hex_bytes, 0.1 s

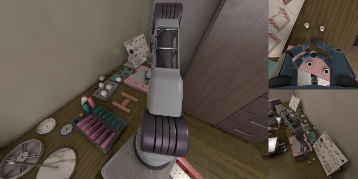R 181 483 886, 5 92 39, 99 0 -13, 18, tips 18 -17 147, 18 17 146, -18 19 147, -18 -18 148. Base. Camera 571, 0 72 70, 100 0 0

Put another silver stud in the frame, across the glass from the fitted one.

7656CE7C780A7F67CEDBD800800800800800800800800800800800800800800800
